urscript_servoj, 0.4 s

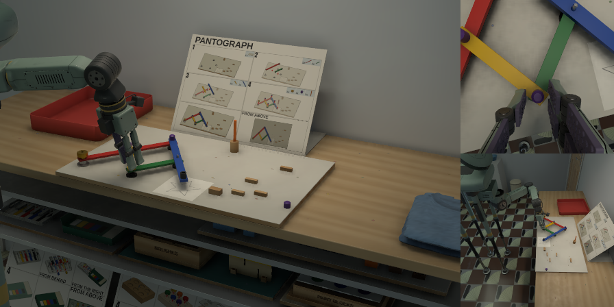R joints -46 91 79 132 96 92 -66, 620 -138 63, 25 -8 -97, -32 -95 0, 28. Torso joints 576. Base. Camera -768 -976 753, 85 35 -39, 38 -92 0
servoj([-0.8059, 1.5873, 1.3766, 2.2962, 1.6704, 1.5988, -1.1515])
rq_move(196)
set_torso([0.576])
set_base([0.000, 0.000, 0.0000])

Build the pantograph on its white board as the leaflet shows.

servoj([-0.7934, 1.6126, 1.3310, 2.2804, 1.6210, 1.6193, -1.1477])
rq_move(189)
